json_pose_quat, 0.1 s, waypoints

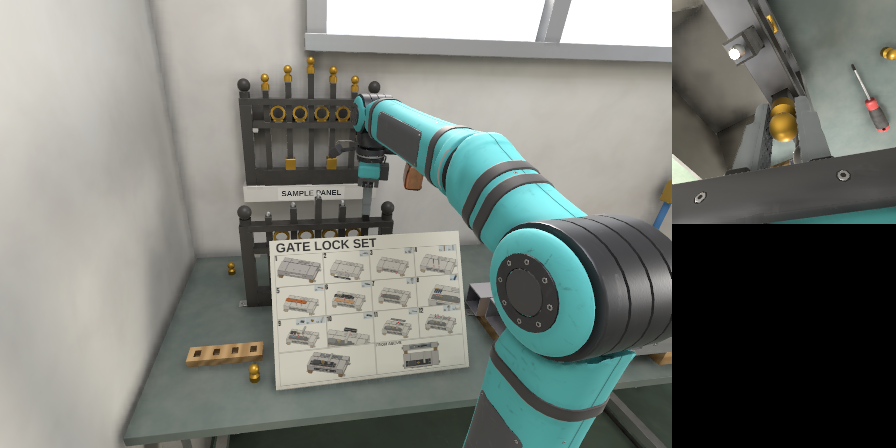R 581 -124 276, 0 0 -100, 82 -57 0, 21. Base. Camera -70 323 615, 78 -44 -44, -47 -88 3
{"arm": {"position": [0.581, -0.124, 0.276], "rotation": [0.001, -0.887, -0.461, -0.003], "gripper": 0.021}, "base": [0.000, 0.000, 0.000]}

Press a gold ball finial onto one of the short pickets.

{"arm": {"position": [0.581, -0.124, 0.275], "rotation": [-0.001, -0.887, -0.463, 0.005], "gripper": 0.000}}
